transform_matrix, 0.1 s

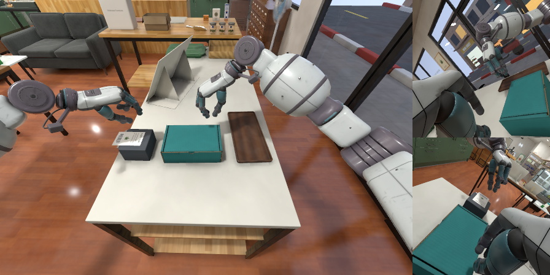R 739 -21 962, 0 0 -100, -1 100 0, 10, tips 21 43 153, 30 73 155, 6 74 155. L 688 268 990, 32 -34 -89, -48 75 -46, 12, tips 21 -35 153, 23 -81 155, 9 -54 93. Base. Head 0 47. Camera 221 0 1373, 68 0 -73, 0 -100 0
right matrix: -1.000 -0.013 0.001 0.739 -0.013 1.000 0.005 -0.021 -0.001 0.005 -1.000 0.962; gripper: 0.010; thumb: 0.021 0.043 0.153; index: 0.030 0.073 0.155; middle: 0.006 0.074 0.155
left matrix: -0.818 -0.481 0.316 0.688 -0.570 0.749 -0.337 0.268 -0.075 -0.455 -0.887 0.990; gripper: 0.012; thumb: 0.021 -0.035 0.153; index: 0.023 -0.081 0.155; middle: 0.009 -0.054 0.093
base: 0.000 0.000 0.000
head: -0.002 0.822

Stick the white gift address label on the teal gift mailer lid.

right matrix: -1.000 -0.013 0.001 0.739 -0.013 1.000 0.004 -0.020 -0.001 0.004 -1.000 0.962; thumb: 0.021 0.043 0.154; middle: 0.006 0.073 0.155
left matrix: -0.904 -0.336 0.266 0.687 -0.421 0.809 -0.411 0.302 -0.077 -0.483 -0.872 0.982; thumb: 0.021 -0.034 0.153; middle: 0.008 -0.055 0.093
head: -0.004 0.821
